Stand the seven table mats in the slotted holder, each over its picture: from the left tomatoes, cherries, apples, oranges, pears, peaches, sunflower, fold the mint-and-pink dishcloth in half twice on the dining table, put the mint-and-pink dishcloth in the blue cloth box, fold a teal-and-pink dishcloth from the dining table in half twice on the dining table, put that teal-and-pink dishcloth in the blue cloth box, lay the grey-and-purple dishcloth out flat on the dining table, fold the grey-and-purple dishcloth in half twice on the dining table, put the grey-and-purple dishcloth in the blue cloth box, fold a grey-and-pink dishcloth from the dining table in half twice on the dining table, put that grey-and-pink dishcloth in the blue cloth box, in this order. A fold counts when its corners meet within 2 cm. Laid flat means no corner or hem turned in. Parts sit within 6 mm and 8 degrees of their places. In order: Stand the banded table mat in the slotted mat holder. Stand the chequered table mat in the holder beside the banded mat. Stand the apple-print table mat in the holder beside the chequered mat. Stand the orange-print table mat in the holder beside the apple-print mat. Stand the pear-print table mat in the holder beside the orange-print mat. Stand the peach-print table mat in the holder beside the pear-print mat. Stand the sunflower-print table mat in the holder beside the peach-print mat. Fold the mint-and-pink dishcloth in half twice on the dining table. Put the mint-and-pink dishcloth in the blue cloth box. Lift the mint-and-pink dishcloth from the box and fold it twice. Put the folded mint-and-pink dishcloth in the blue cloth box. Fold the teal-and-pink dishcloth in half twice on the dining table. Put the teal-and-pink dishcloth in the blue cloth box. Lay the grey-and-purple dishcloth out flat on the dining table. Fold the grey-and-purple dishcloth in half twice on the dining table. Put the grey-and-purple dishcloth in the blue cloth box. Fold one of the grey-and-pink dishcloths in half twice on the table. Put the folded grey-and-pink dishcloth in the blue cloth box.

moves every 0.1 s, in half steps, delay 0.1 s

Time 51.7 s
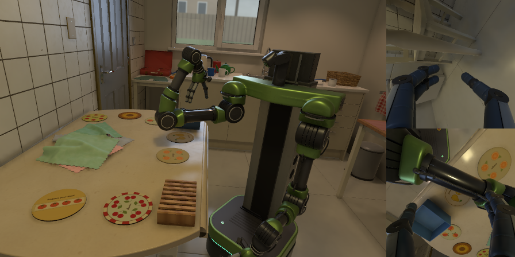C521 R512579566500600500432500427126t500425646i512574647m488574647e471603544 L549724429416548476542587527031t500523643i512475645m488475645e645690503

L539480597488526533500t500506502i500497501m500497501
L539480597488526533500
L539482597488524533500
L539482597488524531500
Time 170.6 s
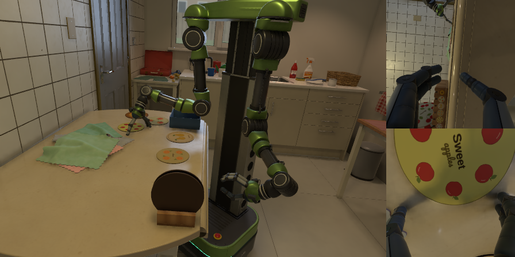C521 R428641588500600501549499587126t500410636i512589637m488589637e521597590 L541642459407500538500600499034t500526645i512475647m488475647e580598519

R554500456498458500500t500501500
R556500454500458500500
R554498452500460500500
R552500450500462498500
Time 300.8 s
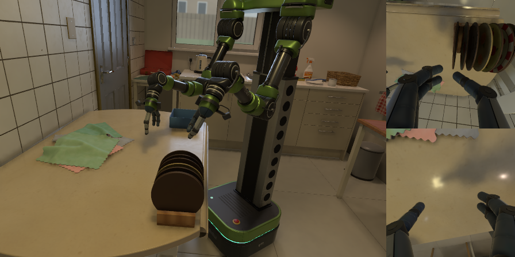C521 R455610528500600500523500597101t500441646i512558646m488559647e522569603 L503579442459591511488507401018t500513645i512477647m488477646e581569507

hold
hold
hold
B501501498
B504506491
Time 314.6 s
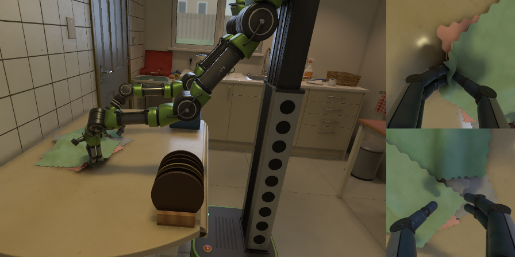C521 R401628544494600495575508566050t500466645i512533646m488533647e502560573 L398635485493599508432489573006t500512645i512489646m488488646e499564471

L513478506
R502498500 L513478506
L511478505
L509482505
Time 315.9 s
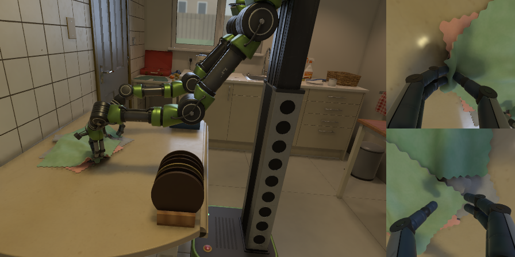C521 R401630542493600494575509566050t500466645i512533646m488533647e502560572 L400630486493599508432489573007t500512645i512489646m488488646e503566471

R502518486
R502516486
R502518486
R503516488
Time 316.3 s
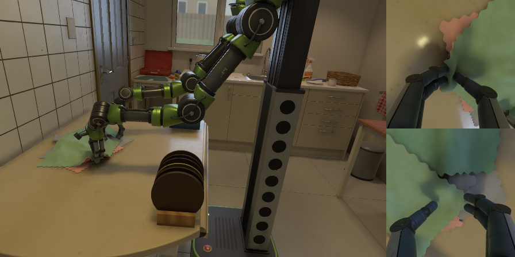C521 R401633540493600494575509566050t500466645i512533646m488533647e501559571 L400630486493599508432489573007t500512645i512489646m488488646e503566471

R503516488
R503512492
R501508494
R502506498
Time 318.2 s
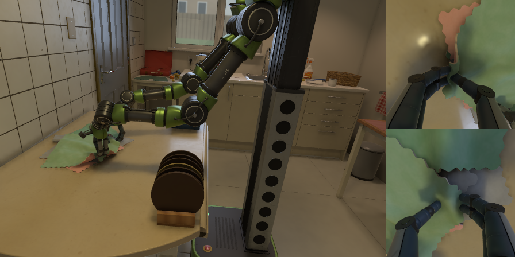C521 R403636540493600494575510566029t500476646i512522646m488521646e503561571 L404629491493599508432489573000t500507643i512492645m488492645e507569473

R513502510t500505500i500496500m500496500 L514498514m500506498
R511504507t500505500i500496501m500496501 L511498509
Rt500501499i500496500m500496500
R505502505i500496500m500495500 L504498502m500507497
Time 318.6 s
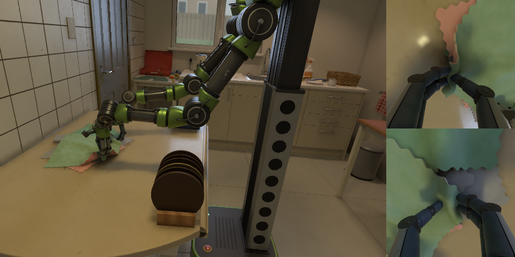C521 R404636541493600494575510566023t500477646i512518646m488517647e505562572 L406629492493599508432489573000t500507643i512492645m488492645e508570473

Ri500495500m500494500
Rt500501500
Rt500501500i500495500m500495500
Ri500495500m500494500
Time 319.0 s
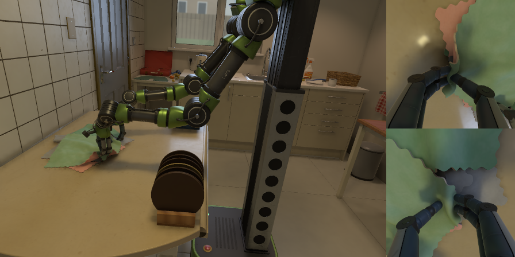C521 R405636541493600494575510566020t500476646i512513647m488512647e505562572 L406629492493599508432489573000t500507643i512492645m488492645e508570473

Ri500495500m500494500
Ri500495500m500494500
Rt500501500i500495500m500494499
Ri500494500m500493499
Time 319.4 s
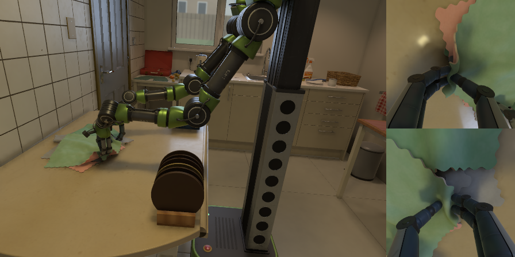C521 R405636541493600494575510566015t500475646i512508647m488506647e505562572 L406629492493599508432489573000t500507643i512492645m488492645e508570473

Ri500494500
Ri500494500
Rt500506498i500496498m500497498
Rt500511497i500493496m500493497
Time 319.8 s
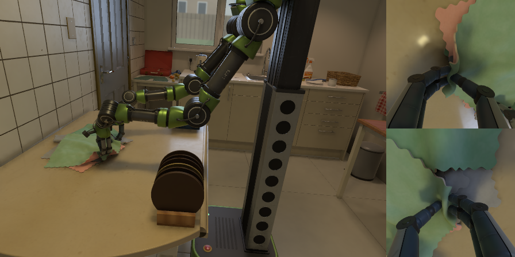C521 R405636542493600494575510566010t500475646i512503647m488501647e505562572 L406629492493599508432489573000t500507643i512492645m488492645e508570473

Rt500516495i500491495m500490495
hold
Rt500512496m500493496
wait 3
R502500500
R500498500t500517493i500489494m500488494
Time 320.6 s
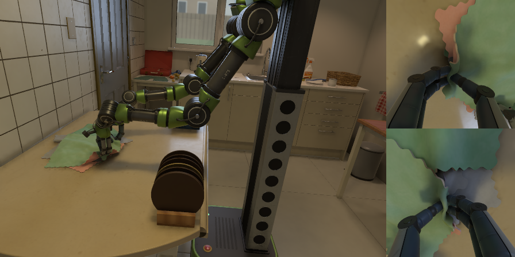C521 R405637541493600494575510566003t500480644i512500646m488498645e505562572 L406629492493599508432489573000t500507643i512492645m488492645e508570473

Rt500519492i500487493m500487493
R502496500t500519492
hold
hold
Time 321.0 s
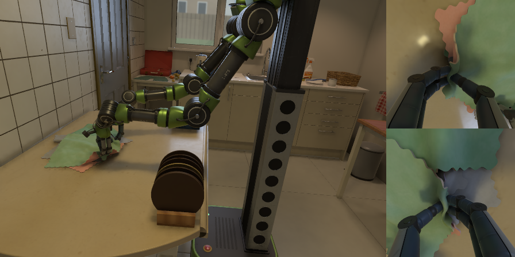C521 R404636541493600494575509566002t500480644i512500645m488498645e505562572 L406629492493599508432489573000t500507643i512492645m488492645e508570473

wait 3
R502496500
R504492500
R506488501
R508484501
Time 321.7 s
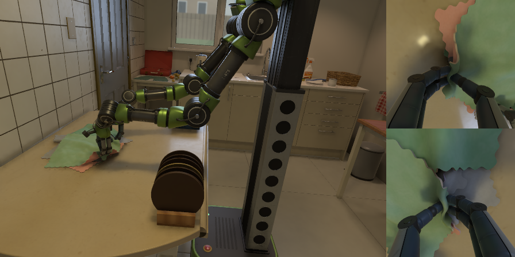C521 R405635541493600494575509566002t500480644i512500645m488498645e505562572 L406629492493599508432489573000t500507643i512492645m488492645e508570473

R508482501
R508480501
R510480499
R510478499
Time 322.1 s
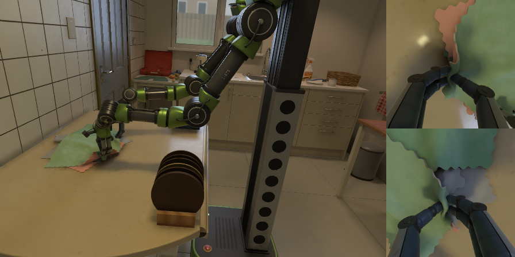C521 R406632541493600494575509566002t500480644i512500645m488498645e507563572 L406629492493599508432489573000t500507643i512492645m488492645e508570473

R508478499
R508480501
R508484501
R506488501
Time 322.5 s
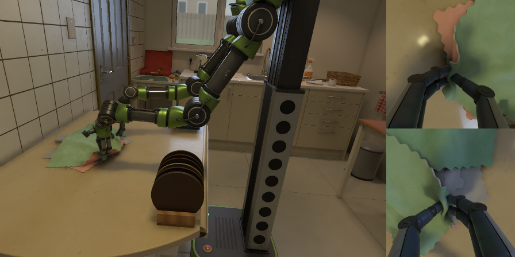C521 R407629541493600494575509566002t500480644i512500645m488498645e509565572 L406629492493599508432489573000t500507643i512492645m488492645e508570473

hold
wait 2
R502500500
R502502500
R502506500
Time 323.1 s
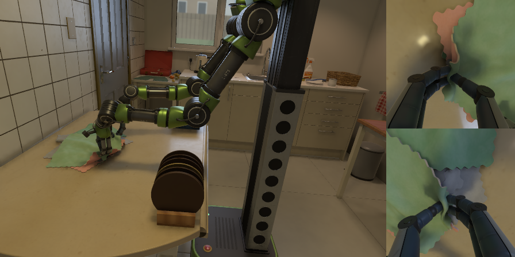C521 R407629541493600494575509566002t500480644i512500645m488498645e509565572 L406629492493599508432489573000t500507643i512492645m488492645e508570473

R500512502
R500516502
R500518502
R500516500
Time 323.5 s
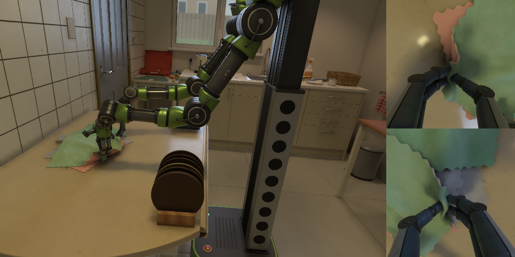C521 R407631541493600494575509566002t500480644i512500645m488498645e508564572 L406629492493599508432489573000t500507643i512492645m488492645e508570473

R500516500
R500512500500500502500
R500508500
hold
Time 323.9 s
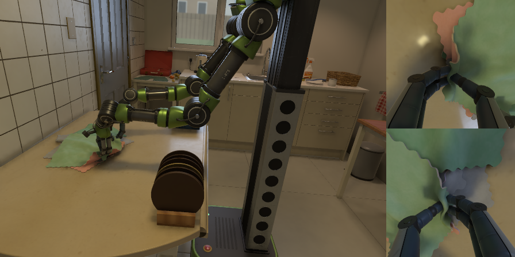C521 R406634541493600494575509566002t500480644i512500645m488498645e507564572 L406629492493599508432489573000t500507643i512492645m488492645e508570473

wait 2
Rt500516494i500491495m500491495
Rt500504498i500508500m500508500
Rt500491501i500526502m500523502
Rt500485501i500525501m500527501
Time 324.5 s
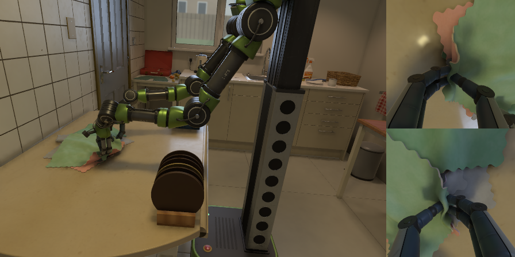C521 R406635541493600494575510566005t500481644i512504645m488502645e507564572 L406629492493599508432489573000t500507643i512492645m488492645e508570473

Rt500484502i500527501m500527501
Rt500491501i500515500m500518500
hold
Rm500504500
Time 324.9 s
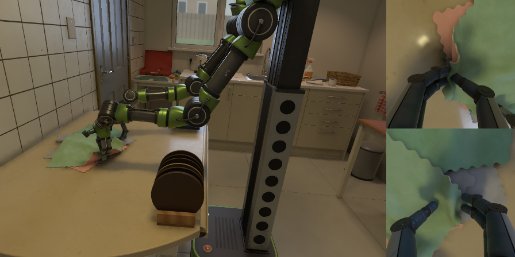C521 R406635541493600494575510566048t500466645i512532647m488531647e507564572 L406629492493599508432489573000t500507643i512492645m488492645e508570473

hold
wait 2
R502494502
R502490502
R502486500
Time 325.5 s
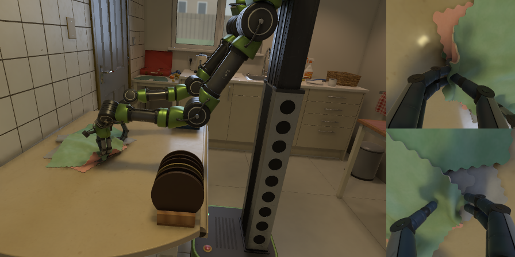C521 R406634541493600494575510566050t500466646i512533647m488533647e507564572 L406629492493599508432489573000t500507643i512492645m488492645e508570473

R504482500
R504478500
R504472500
R502466500
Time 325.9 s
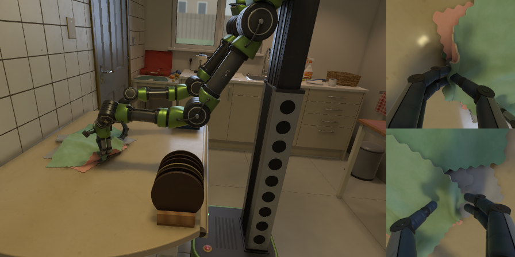C521 R406631541493600494575510566050t500466646i512533647m488533647e508564572 L406629492493599508432489573000t500507643i512492645m488492645e508570473

R502466500
R502470500
R502478500
hold
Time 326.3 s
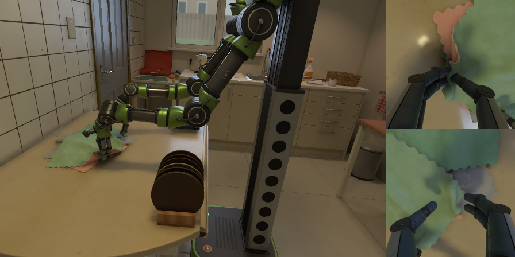C521 R406626541493600494575510566050t500466646i512533647m488533647e509565572 L406629492493599508432489573000t500507643i512492645m488492645e508570473

hold
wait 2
L504498498
L508498497
L517498492
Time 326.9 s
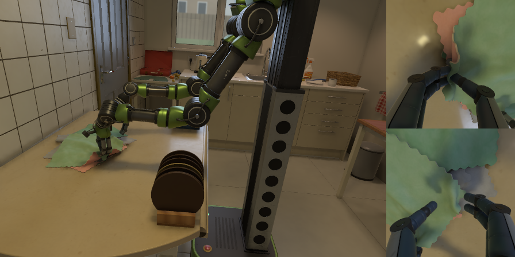C521 R406625541493600494575510566050t500466646i512533647m488533647e509565572 L406629492493599508432489573000t500507643i512492645m488492645e509570473

L524498489
L530498486
L532498484
L532498484
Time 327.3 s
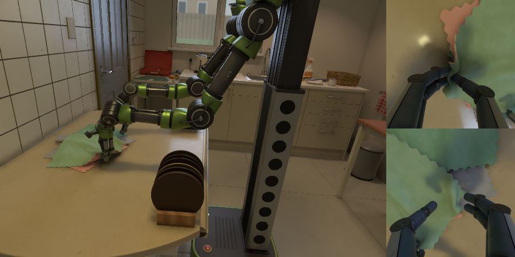C521 R406625541493600494575510566050t500466646i512533647m488533647e509565572 L411629489492599508432489573000t500507643i512492645m488492645e513572473

L532500484
L530498486
L528500485
L522498489
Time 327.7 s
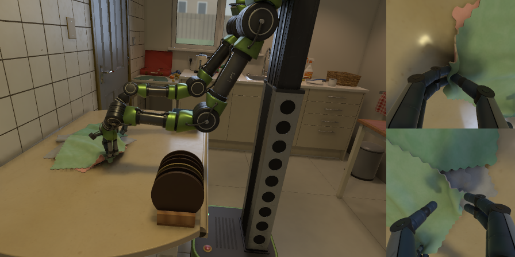C521 R406625541493600494575510566050t500466646i512533647m488533647e509565572 L415629487492599508432489573000t500507643i512492645m488492645e518574472

L517500492
hold
L506498499
hold
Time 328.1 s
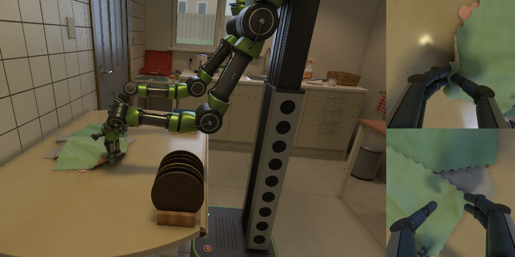C521 R406625541493600494575510566050t500466646i512533647m488533647e509565572 L417629486493599508432489573000t500507643i512492645m488492645e520575471

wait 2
R508496501 L508498499
R514496500 L514498498
R527496497500498498500 L527498495
R537496496502498498500 L537498492
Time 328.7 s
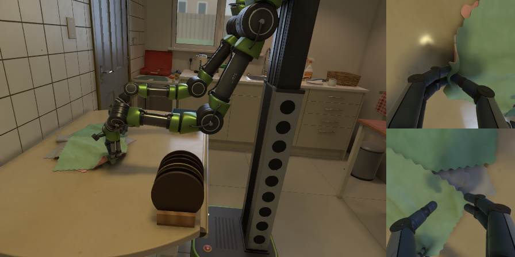C521 R408625541493600494575509566050t500466646i512533647m488533647e510566573 L419629485493599508432489573000t500507643i512492645m488492645e522576471

R547496496502496496500 L548498490
R555496495502496496500 L552498488
R558496491502496496500 L552498488
R560496491504496497500 L552500488
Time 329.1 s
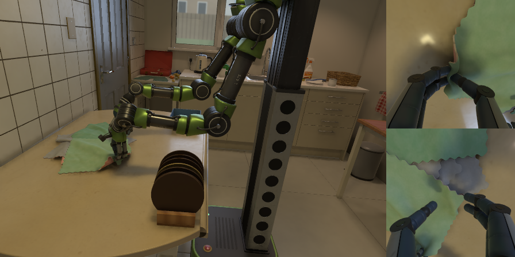C521 R416624540495600495573507568050t500466646i512533647m488533647e517570573 L427629483492599508432489573000t500507643i512492645m488492645e530578471

R559498493504496497500 L552500488
R559496493502496496500 L552498488
R559496493502496496500 L552498488
R559496493502496496500 L552498488
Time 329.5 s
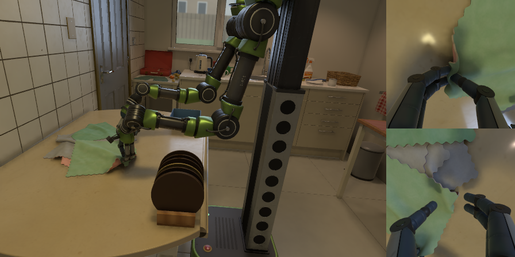C521 R426624538497600497572504569050t500466646i512533647m488533647e525573573 L436629481492599508432489573000t500507643i512492645m488492645e538580471

R559496493504496497500 L552500488
R557496493502496496500 L552500488
R553496492502496496500 L550500488
R547496494502496496500 L548498490
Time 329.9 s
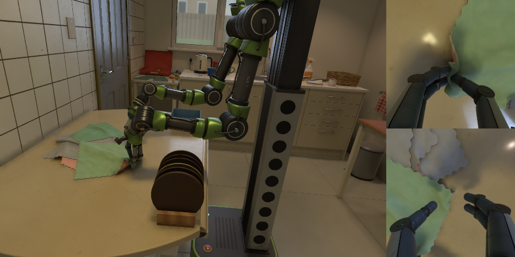C521 R436624537499600499570502571050t500466646i512533647m488533647e532576574 L444629479492599508432489573000t500507643i512492645m488492645e546581472

R537496496 L537498492
R527498497 L527500495
L516500498
hold
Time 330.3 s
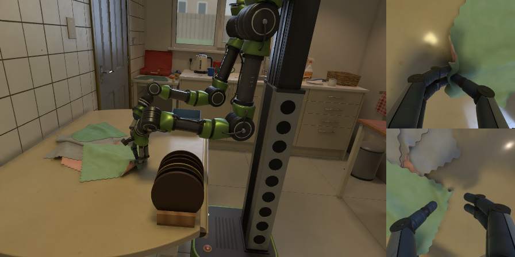C521 R441623536500600500570500572050t500466646i512533647m488533647e535577575 L449630478493599508432489573000t500507643i512492645m488492645e551581472

hold
hold
R500502496500496500500
R499508492500492500500
R494516483500486500500
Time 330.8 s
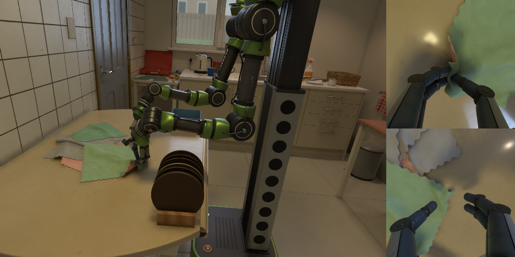C521 R441624536500600500569500573050t500466646i512533647m488533647e535577575 L450630478493599508432489573000t500507643i512492645m488492645e551581472

R491524475500482500500
R488528468500478500500
R486530466500476500500
R487530470500478500500
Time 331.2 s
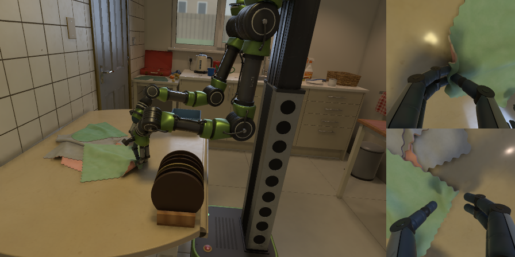C521 R439628532500600500560500580050t500466646i512533647m488533647e531576573 L450630478493599508432489573000t500507643i512492645m488492645e551581472

R491530475500482502500 L502498500
R496526483500488502500
R497522492
R500520498
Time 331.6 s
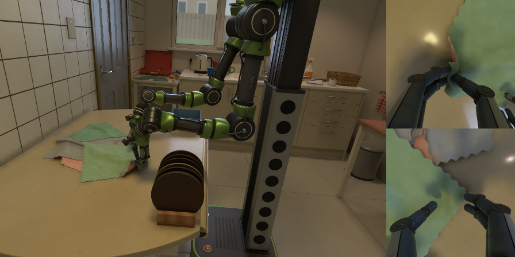C521 R437633527500600500552500585050t500466646i512533647m488533647e528574571 L449630478493599508432489573000t500507643i512492645m488492645e551581472

R502520500
R502516500
R502514500
R502510500
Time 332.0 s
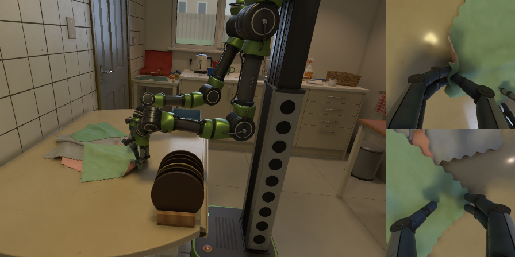C521 R437636527500600500552500586050t500466646i512533647m488533647e528574571 L450629478493599508432489573000t500507643i512492645m488492645e551581472

R502506502
R502502502
R502502502
hold
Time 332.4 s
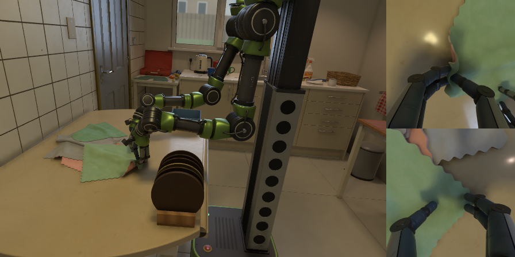C521 R437638527500600500552500586050t500466646i512533647m488533647e528574571 L450630478493599508432489573000t500507643i512492645m488492645e551581472

hold
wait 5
Rt500505500i500495500m500495500
hold
Rt500505500i500495500m500495500
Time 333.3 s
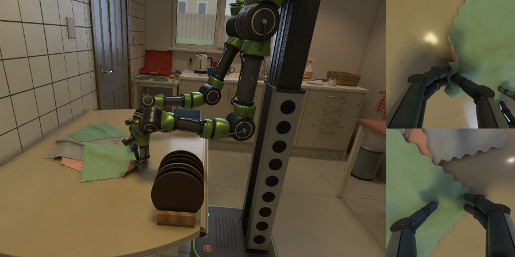C521 R437638527500600500552500586045t500468646i512530647m488530647e528574571 L450629478493599508432489573000t500507643i512492645m488492645e551581472

Rt500505500i500495500m500495500
R502502500t500505500i500495500m500495500
Rt500505500i500495500m500495500
Rt500505500i500495500m500495500
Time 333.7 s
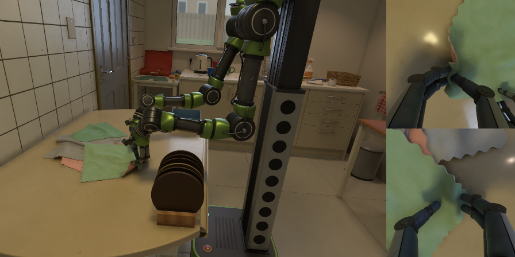C521 R437638527500600500552500586035t500474646i512525647m488525647e528574571 L450629478493599508432489573000t500507643i512492645m488492645e551581472

Rt500505500i500495500m500495500
Rt500505500i500495500m500495500
Rt500505500i500495500m500495500
Rt500506500i500495500m500495500
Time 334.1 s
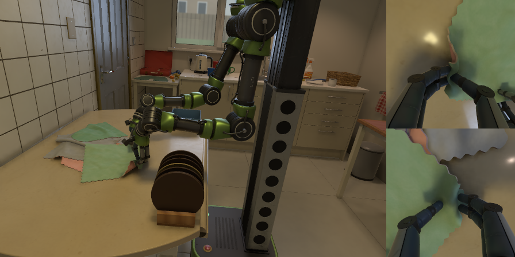C521 R437638527500600500552500586025t500478646i512520647m488520647e528574571 L450630478493599508432489573000t500507643i512492645m488492645e551581472

Rt500506500i500495500m500495500
Rt500506500i500495500m500495500
Rt500506500i500495500m500495500
Rt500506500i500495500m500495500
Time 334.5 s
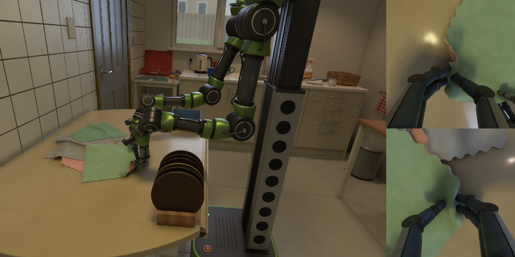C521 R437638527499600500552500586012t500484646i512514647m488514647e528574571 L450629478493599508432489573000t500507643i512492645m488492645e551581472

Rt500507499i500495500m500495500
Rt500507499i500495500m500495500
Rt500507499i500495500m500495500
Rt500506500i500495500m500495500
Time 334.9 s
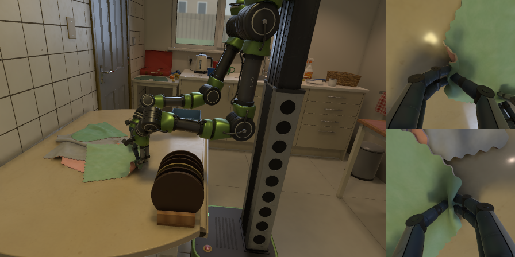C521 R437638527500600500552500586003t500490646i512509647m488509647e528574571 L450630478493599508432489573000t500507643i512492645m488492645e551581472

Rt500501500i500494500m500494500
Rt500501499i500494499m500494499
Ri500493499m500493499
R502502502t500507497i500496498m500495498
Rt500515493i500490495m500490495
Rt500523489i500485492m500485492
Rt500525487i500483491m500483491
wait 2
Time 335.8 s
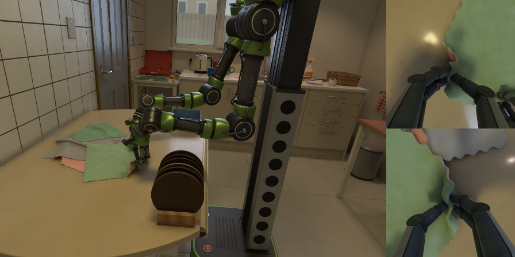C521 R437638527500600500552500586000t500490646i512506647m488505647e528574571 L450630478493599508432489573000t500507643i512492645m488492645e551581472

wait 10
R504498502 L502496500
R504494502 L502494500
R506486503 L504488500
R506476503500502500500 L506484501
R508464501 L508478503498500500500
